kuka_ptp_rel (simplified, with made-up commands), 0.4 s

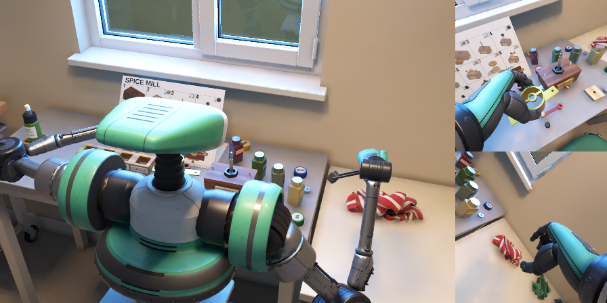R joints 4 39 42 133 54 -86 -19, 424 -426 250, 40 -21 -89, 90 29 34, 36, tips 15 12 124, 15 82 126, 6 44 74, -10 40 66, -21 39 60. L joints 67 82 -62 131 76 -50 55, 433 175 169, -5 -42 -90, -99 11 1, 50, tips 14 -14 124, 24 -79 125, 6 -80 125, -10 -42 56, -22 -42 51. Torso joints 278. Base. Camera -707 -373 1064, 79 25 -57, 31 -95 0

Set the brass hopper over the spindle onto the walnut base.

R: PTP_REL {A1 0.14, A2 0.13, A3 0.03, A4 0.04, A5 0.08, A6 -0.13, A7 0.12}
R: GRIP(35.7)
L: PTP_REL {A1 11.25, A2 -21.23, A3 -3.17, A4 -9.66, A5 -1.98, A6 -11.24, A7 4.13}
L: GRIP(35.3)
SET_torso({t1 -0.8})
